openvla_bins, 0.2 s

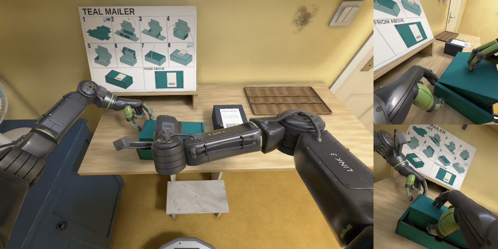R -88 37 560, -23 37 90, 6 -92 39, 50, tips 15 15 124, 24 80 125, 6 79 125, -10 40 66, -21 39 60. L -164 -1 663, 46 84 27, -70 54 -48, 41, tips 15 -19 124, 24 -75 126, 6 -75 125, -10 -40 66, -22 -40 59. Base. Head 0 49. Camera 1410, 0 -66 -75

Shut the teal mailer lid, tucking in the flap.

128 128 128 129 128 128 92 128 128 128 128 128 128 128 128 128 128 128 128 128 128 128 128 128 128 128 128 128 100 128 128 128 128 128 128 128 128 128 128 128 128 128 128 128 128 128 128 128 128
